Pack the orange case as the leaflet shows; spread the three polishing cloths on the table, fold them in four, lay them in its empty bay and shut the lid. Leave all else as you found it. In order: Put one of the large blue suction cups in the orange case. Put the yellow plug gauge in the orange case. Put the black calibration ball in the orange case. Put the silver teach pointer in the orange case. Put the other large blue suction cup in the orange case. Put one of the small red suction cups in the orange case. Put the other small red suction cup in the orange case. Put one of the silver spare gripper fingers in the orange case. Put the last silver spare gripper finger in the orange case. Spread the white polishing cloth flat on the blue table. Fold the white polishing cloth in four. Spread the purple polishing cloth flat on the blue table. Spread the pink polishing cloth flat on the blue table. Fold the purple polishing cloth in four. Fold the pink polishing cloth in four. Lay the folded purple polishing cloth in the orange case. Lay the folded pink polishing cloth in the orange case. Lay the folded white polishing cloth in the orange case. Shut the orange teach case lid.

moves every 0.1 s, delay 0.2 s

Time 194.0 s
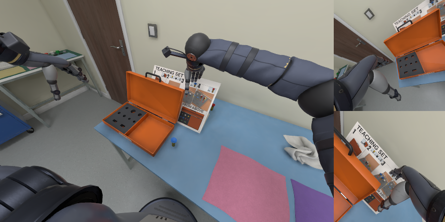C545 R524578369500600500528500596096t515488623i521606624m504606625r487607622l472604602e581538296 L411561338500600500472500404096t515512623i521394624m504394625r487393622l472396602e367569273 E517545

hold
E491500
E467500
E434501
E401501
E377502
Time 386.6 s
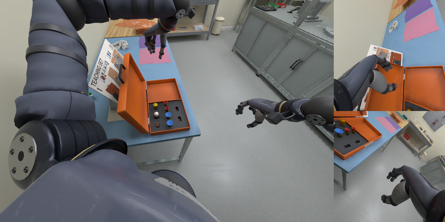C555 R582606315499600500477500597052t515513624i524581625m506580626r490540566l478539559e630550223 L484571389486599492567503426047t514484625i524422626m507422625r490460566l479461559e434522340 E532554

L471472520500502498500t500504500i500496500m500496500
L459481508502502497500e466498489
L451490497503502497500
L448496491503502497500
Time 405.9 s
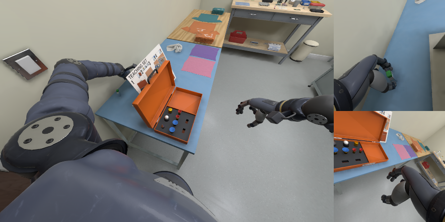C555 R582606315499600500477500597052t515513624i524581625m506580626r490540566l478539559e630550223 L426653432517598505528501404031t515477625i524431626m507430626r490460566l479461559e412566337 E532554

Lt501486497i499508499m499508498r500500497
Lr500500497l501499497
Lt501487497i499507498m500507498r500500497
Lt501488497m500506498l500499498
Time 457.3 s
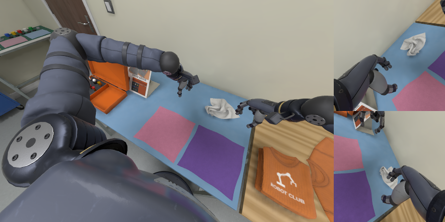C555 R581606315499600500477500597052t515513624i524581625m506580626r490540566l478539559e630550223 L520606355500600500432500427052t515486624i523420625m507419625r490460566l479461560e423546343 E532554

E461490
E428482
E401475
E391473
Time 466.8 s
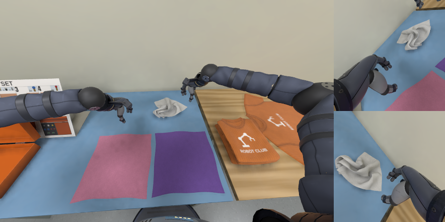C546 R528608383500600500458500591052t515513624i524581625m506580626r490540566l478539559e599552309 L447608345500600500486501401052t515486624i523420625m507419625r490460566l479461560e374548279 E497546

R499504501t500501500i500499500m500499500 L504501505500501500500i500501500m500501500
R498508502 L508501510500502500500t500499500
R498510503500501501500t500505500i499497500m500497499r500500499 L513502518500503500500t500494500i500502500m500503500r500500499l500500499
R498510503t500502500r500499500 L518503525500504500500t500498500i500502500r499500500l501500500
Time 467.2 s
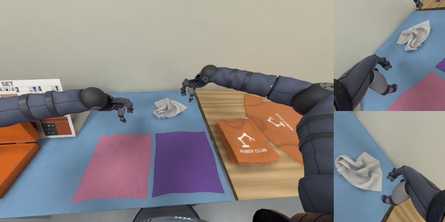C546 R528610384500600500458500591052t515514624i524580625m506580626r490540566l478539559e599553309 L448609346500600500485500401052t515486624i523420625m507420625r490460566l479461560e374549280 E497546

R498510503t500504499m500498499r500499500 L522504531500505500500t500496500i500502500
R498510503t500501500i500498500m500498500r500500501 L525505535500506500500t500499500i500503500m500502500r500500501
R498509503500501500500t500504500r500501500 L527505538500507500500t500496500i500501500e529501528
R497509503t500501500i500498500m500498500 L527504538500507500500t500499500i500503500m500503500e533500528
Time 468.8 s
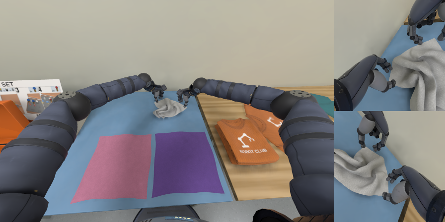C546 R524627388500600500461500592036t515522624i523572625m506573625r490541566l478539559e592561313 L483627398500600500458500409032t515475624i523428626m506429625r490460565l479461559e425563314 E497546

R500509500 L499509500
R500507501 L500507500
R500505500 L500505499
R500503499 L500504499
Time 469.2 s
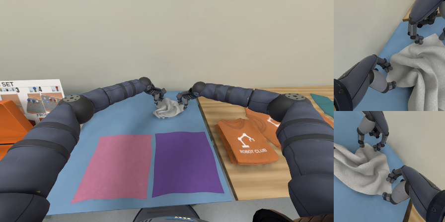C546 R524632388500600500461500592036t515521624i523572625m506573625r490541566l478539559e591564313 L483632398500600500458500409035t515478624i524428626m506428625r490460566l479461560e426567314 E497546

R500502499
hold
L500500500
hold
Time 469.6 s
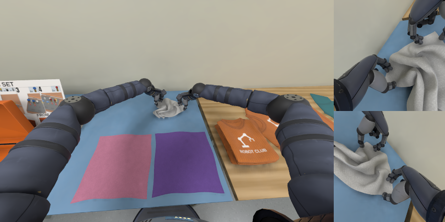C546 R524634388500600500461500592036t515521624i523572625m506573625r490541566l478539559e591565313 L483633398500600500458500409035t515478624i524428626m506428625r490460566l479461560e426568314 E497546

hold
R500501500 L500501500
L500502500
R500501500
Rt500503500i500499500 Li500500499
Rt500508499i500497500m500497500r500500498l501500499
R500501500t501510498i500495499m500496499r500500497l501500497
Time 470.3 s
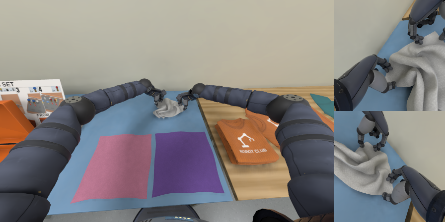C546 R524634389499600500461500592036t515521624i523572625m506573625r490541566l478539559e591565313 L483634399500600500458500409035t515478624i524428626m506428625r490460566l479461560e426568314 E497546

hold
Rt500502500m500498500r500500497
Rt500498501i500500501m500500501r500500497l500500498 Lt500501500
Rt499497501
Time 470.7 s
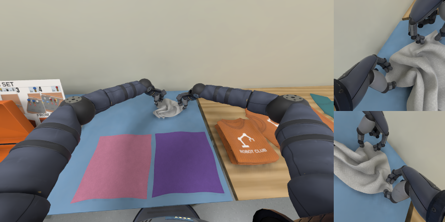C546 R524634389499600500461500592023t516531623i523568624m506569624r490540563l479540557e591565313 L483634398500600500458500409035t515478624i524428625m506428625r490460566l479461560e426568314 E497546

Rr500501499l500501499
Rm500499500
Rr500500501l500500501
Rr500500502l500499502
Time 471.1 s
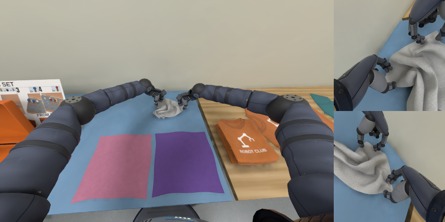C546 R524634389499600500461500592025t515528624i523568625m506569625r490541561l479540555e591565313 L483634399500600500458500409035t515479624i524428625m506428625r490460566l479461560e426568314 E497546

Rt500499501
Rm500500501r500500502 Lt500497500i500502501m500503500
Rt500499500m500501500l500500501 Lt501487497i500505499m500506498r500500499l500500499
Rt500498500i500501500m500501500r500500502l500500502 Lt502475493i499511498m500512496r500500497l501500497
Rt500497500i500502500r500500502 Lt503471490i499514496m499514495
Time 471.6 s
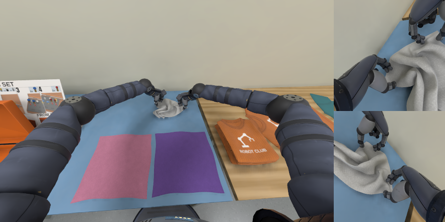C546 R524634389499600500461500592025t515527624i523568625m506568625r490541563l479539557e591565313 L483634399500600500458500409033t515477624i524429625m506429625r490460566l479461560e426568314 E497546

Rt500500501i501500500r500500502l501500502 Lt502478492i499512497m499511497r500500497l501499497
Rt501507499i500497500m500498500l501500500 Lt501490497m500507499r500500497l501500497
Rt501515496i500493498m500494498r500500498l500500498 Lt498523508i501492503m501490505r500500502l500500502
Rt502520494i499490498m500491498l500500497 Lr500500502l500500503
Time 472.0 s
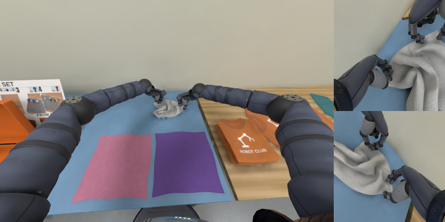C546 R524634389499600500461500592027t515526625i524568625m506568625r490541565l479539559e591565313 L483634398500600500458500409000t517450616i523441622m505444621r490460562l479460556e426568314 E497546

Rt500509498i499495499m500496499r500500497
Rt500499501i500500501m500500501r499500497l501501498 Li500496501m500496501r500500502l500500502
Rt499494503l501501498 Li500497501m500497501
R500500500t499494502r500500497l500501498 L500500500r500500502
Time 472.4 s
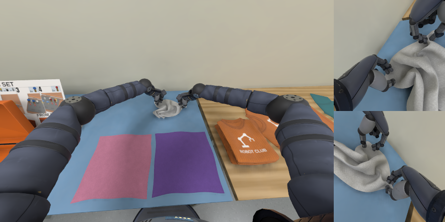C546 R524634389500600500461500592003t516543620i523560624m506561623r491541563l479539556e591565313 L483634398500600500458500409022t515471624i524434625m506435625r490460564l479460558e426568314 E497546

Rr500501498l500501498 Lt500502500
Rm500500501l500500499
Rt500498501r500501501l500500501
Rt500498501r500500502l500499502 Lt500500501
Rt500498501
Rt500499500r500499502l501499502 Lt500497500i500502500m500502500
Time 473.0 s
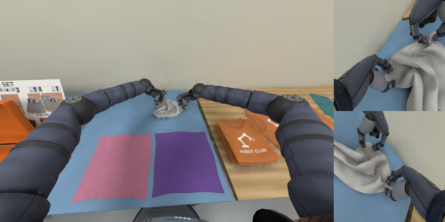C546 R524634389499600500461500592011t515536623i523561625m506562625r490541560l478541554e591565313 L483634398500600500458500409026t515474624i524432626m506433626r490460566l479461560e426568314 E497546

Rt500501500i500499500r500500501l501500501 L500502500t500491498i500506499m500505499r500500499l500500499
Rt500503499i500498500m500499500 Lt501481494i499512497m499510496r500500497l500500497
Rt501512496i499494498m500494498r500500499l500500499 L500502500t503470488i498517494m499515493
Rt503522491i499489496m500489495r500501498l500501498 Lt504470485i497517493m499516492r500500497
R500501500t503523490i498488496m499489495r500500497 Lt502482491i498510496m500510496r500500497l501499498
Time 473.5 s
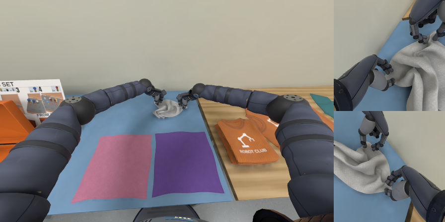C546 R524634389500600500461500592010t515536623i523560625m506562625r490541562l479540556e591565313 L483634398500600500458500409012t515465623i523438625m506438624r490460565l479461559e426568314 E497546

Rt503521489i498489496m499490495l500501498 Lt503485493i498511496m500507498l501499498
Rt504530482i497483493m499485492r500500497l500501498 Lt499516507i502495502m501493505r500500504l500500503
Rm500486493l500501498 Lt500507504i501498501m500496503r500500504
Rt504528484i498483493r500501498l500501498 Lt501492497i499507498m500504499r499499501l500500501
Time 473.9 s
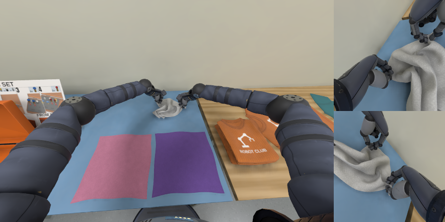C546 R524634388500600500461500592000t516544621i522557624m506557623r490541560l479541554e591565313 L483634398500600500458500409000t516450618i522444623m506448620r491460561l479460555e426568314 E497546

Rt504530482i498482492m498485492r499501498 Lt499504503i501499502m500500502r499500502l500500501
Rt504532480i497480491m496484491l500500499 Lt499504504i501500502m500501503
Rt504534479m495483491r499501499 L500501500i501501501m500501502r500500502
Lt500498501i500504500m500504500
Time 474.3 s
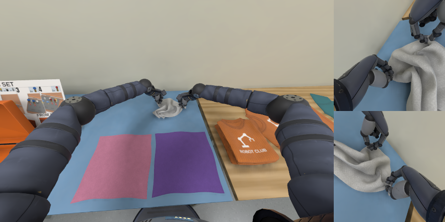C546 R524634389499600500461500592000t517544621i524556624m510556623r490542557l478542552e591565313 L483634398500600500458500409000t516454621i523445624m506446623r490460564l479460558e426568314 E497546

Ri495481491 Lt500495500i500505500m500505500
Rm496482491 Lm500505500
Ri495480491m496482491 Li500505500m500505500
Rt505535478i494481491 Li500505499m500502499
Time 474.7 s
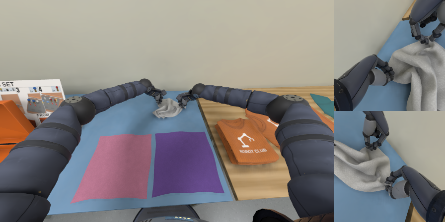C546 R524634389499600500461500592000t517544621i524555624m509556623r489543556l478542551e591565313 L483634399500600500458500409000t515458625i524447625m506448625r490460566l478461559e426568314 E497546

Lt502483494i498509497m499507496r500500499l500500499
Rm500482490 Lt504466483i495516492m498515490r500500497l500500497
Lt506454471i493521488m497521486l501500497
Ri494481491 Li494522488r500500497
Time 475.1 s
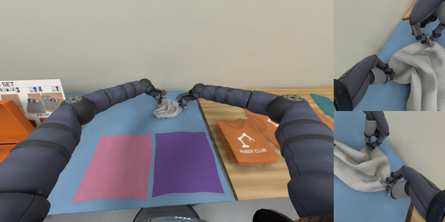C546 R524634389499600500461500592000t516544622i525554624m505555624r489543556l478542551e591565313 L483634399500600500458500409000t515457625i525450626m506451625r490460566l478461559e426568314 E497546

Lt507458473r500500497l501499498
Rt505536478 Li494522488l501499498
Lr500500497l500500498
Ri494481490 Lr500500497l500500498
Rt505536477i494480490m498481489 Ll500500498
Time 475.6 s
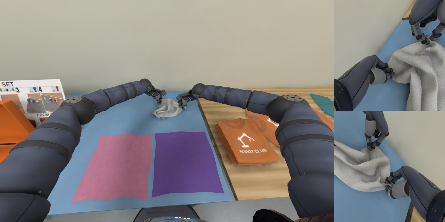C546 R524634389499600500461500592000t516544622i525554625m506555624r489543556l478542551e591565313 L483634399500600500458500409000t515453624i524450625m506453624r490460561l479460555e426568314 E497546

Lr500499497l500499498
Ll500499498
Ri495479490
Lr500499499l500499499
L500501500
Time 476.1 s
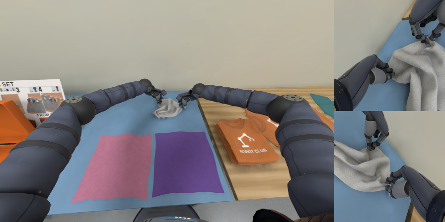C546 R524634389499600500461500592000t516545622i524555625m507555624r489543556l478542551e591565313 L483634399500600500458500409000t515453624i524451625m506453624r490459557l478459552e426568314 E497546

L500497500r500498499
Rt505537477 L500493501t506460474i494519489m498517488
L501489504500498500500t504475486i497510495m499508494r500501502l501501502
L502489506500496500500t501495496i499501498m500499498r500502507l501503504
L505490508500496500500t500517501i500488501m500484501r500502505l500501505
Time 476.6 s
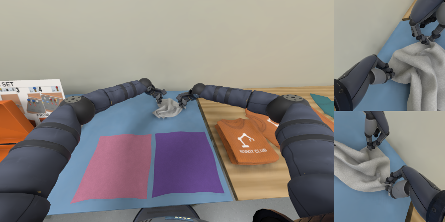C546 R524634389499600500461500592000t517544622i524554625m507555624r489543556l478542551e591565313 L483632399500600500458500409000t515453624i524451625m506453624r490457556l478458551e426568314 E497546

L505493509500497500500t499510501i500496500m500493501r500501504l500501504
L503496508500498500500t499516501i501490500m500487502r500500502
L501499506t500516500i499485500m500486501r500500502l500500502
L501501503t500514500i499486500r500500502l500500502
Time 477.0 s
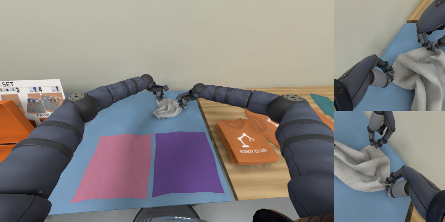C546 R524634389499600500461500592000t517545622i525554625m507555624r489543556l478542551e591565313 L485628402500600500463500407005t515462624i524443625m506442625r490460562l478460556e430566315 E497546

Lr500500502
Lr500500502
Ll501500501
Ll501501501
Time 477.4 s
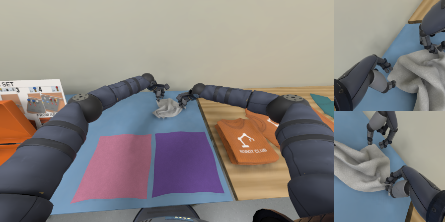C546 R524634389499600500461500592000t517545622i525554625m507555624r489543556l478542551e591565313 L485628403500600500463500407033t515477624i524429625m506429626r490460564l478460558e433566315 E497546

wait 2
L500505499499500500500
L501510498498500501500
L501512499
L501510500
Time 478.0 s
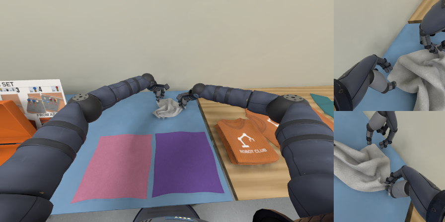C546 R524634389499600500461500592000t517545622i525554625m507555624r489543556l478542551e591565313 L485629403500600499463499407035t515478624i524428625m506428626r491460566l479461559e433567315 E497546

L500508500
L500506500
L500504500
L500504500m500499500
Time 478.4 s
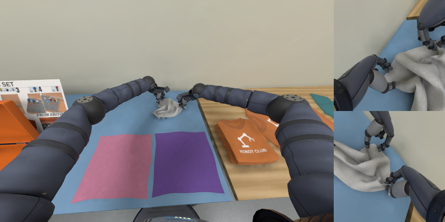C546 R524634389499600500461500592000t517545622i525554625m507555624r489543556l478542551e591565313 L485633403499600498463498407035t515478624i524428625m506428626r491460566l479461559e435569315 E497546

hold
Li500499500
hold
Lm501498500
Li500498501
Lm501498501
hold
Lm500499501
Lt500497500i500501500m499503500
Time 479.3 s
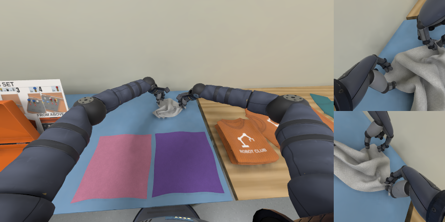C546 R524634389499600500461500592000t517545622i525554625m507556624r489543556l478542551e591565313 L486634403499600499463499407035t515478624i524429625m507428625r491460566l479461559e435570315 E497546

Lt501488498i499506499m499505499r500500499l500500499
Lt502477493i499512497m499511496r500500497l500500498
Lt503472490i498515496m500514495l501500497
Lt501485495i499509498m500509497r500500497
Lt498515506i501494503m500496504r499500503l500500502
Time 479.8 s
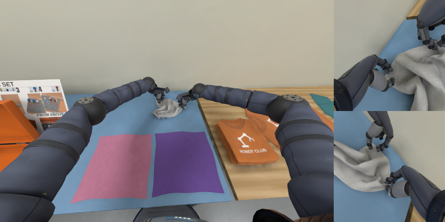C546 R524634389499600500461500592000t517545622i525554625m507556624r489543556l478542551e591565313 L485634403499600498463498407010t516462621i523438624m506436623r491460564l479461558e435570315 E497546

Li502491503r500500502
Li502490503r500500502
Li502492502m500496501r500500501
Lt500502500i501494502
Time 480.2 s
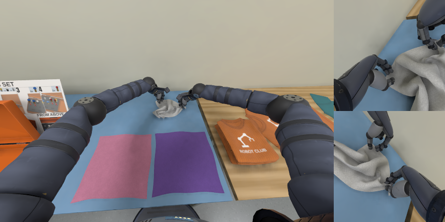C546 R524634389499600500461500592000t517545622i525554625m507556624r489543556l478542551e591565313 L486634403499600498463498407017t515469624i523437624m506437625r490460565l479461559e435570315 E497546

Li501494502m501496501
hold
hold
Li500496500
Lt500504500i500492500m500496500
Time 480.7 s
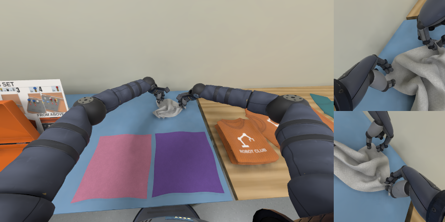C546 R524634389499600500461500592000t517545622i525554625m507556624r489543556l478542551e591565313 L486634403499600499463498407024t515472624i524433626m507433626r490460566l479461559e435570315 E497546

Lt500507500i500488500m499491500
Li500488500m499490500
Lt500504500i500490500m499492500
hold
L500505500i500497500
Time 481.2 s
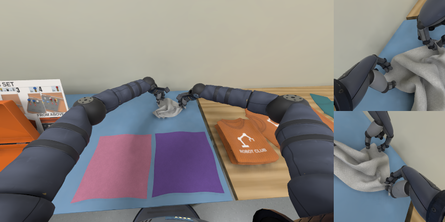C546 R524634389499600500461500592000t517545622i525554625m507556624r489543556l478542551e591565313 L486634403499600499463498407037t515478624i524425626m506426625r490460566l479461559e435570315 E497546

L500506500t500497500i500497500m500498500
Lt501489498i500504499m500504499r500499499l500500499
L499507500t502480495i499509499m500509498r500500497l500500497
Lt503470489i499516497m500515496l501500497
Lt504465483i498522495m500519494r500500497
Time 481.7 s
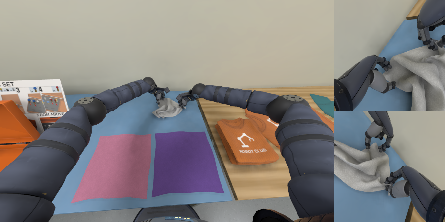C546 R524634389499600500461500592000t517545622i525554625m507556624r489543556l478542551e591565314 L486634403499600499463499407038t515476624i523422625m506423624r490460566l479461559e435570315 E497546

L499506499t503473486i499519495m500516494r500500497l501499497
Lt501488495i499511497m500510497r500500497
Lt497526511i501495503m500492506r500500504l500500504
Lt497527511i501496504
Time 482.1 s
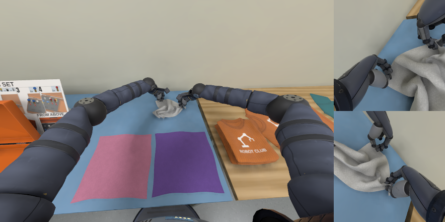C546 R524634389499600500461500592000t517545622i525554625m507555624r489543556l478542551e591565313 L485635403499600499463499407000t518445613i522438622m506443619r490460562l479461556e435570315 E497546

Li501496503m500492505
L500505499i501496503l500500501
Lt500507501i501495502m500497502
Lt500508501i501494502m500496502
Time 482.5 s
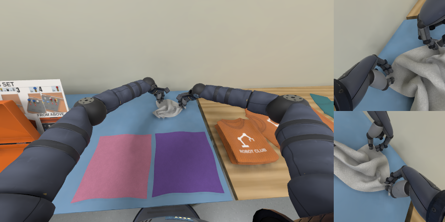C546 R524634389500600500461500592000t517545622i525554625m507555624r489543556l478542551e591565314 L485634403499600499463499407012t515465623i523439624m506438624r490460566l479461560e435570315 E497546

hold
Lt500505501i502493502m501496502
Li502493502m501495502
Lt500507501i502488502m501491502
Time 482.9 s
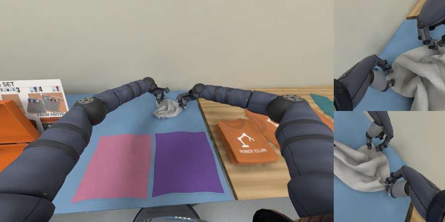C546 R524634389500600500461500592000t517545622i525554625m507555624r489543556l478542551e591565314 L486634403499600499463499407019t515472624i523438625m506437625r490460566l479461560e435570315 E497546

L500506500t500509500i501485501m500487501
L500506500t500506500i501487501m500490501
L500506500t500512499i500481499m500484500
Lt500508499i500483499m500486500
Lt500503500i500485499m500488500
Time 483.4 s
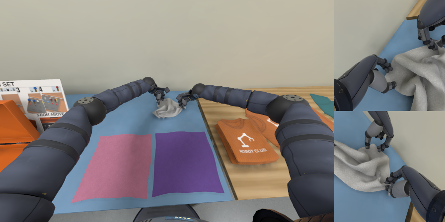C546 R524634389499600500461500592000t517545622i525554625m507555624r489543556l478542551e591565314 L486634403499600499463499407036t515480625i524429626m507428625r490460566l479461560e435570315 E497546

Lt500498500
L499505500501500500500i500498500
L499506499503500499500t500494500m499497501
L499506499502500499500t502477496i499512500m499509499r500499498l500500498
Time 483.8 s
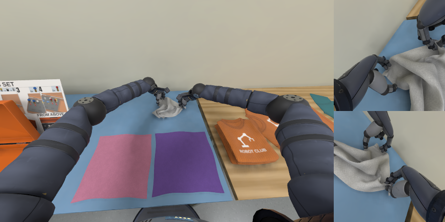C546 R524634389499600500461500592000t517545622i525554625m507555624r489543556l478542551e591565313 L486634403499600499463499407056t515485624i524413625m507417624r490460566l479461560e435570315 E497546

Lt503461488i498522498m499520495r500500497
L500506501t505456483i498525497m500524494l501500497
Lt503474489i499519497m500517496r500500497
Rt505537476 Lt500496501i500509499m500508500r500500497l501499497
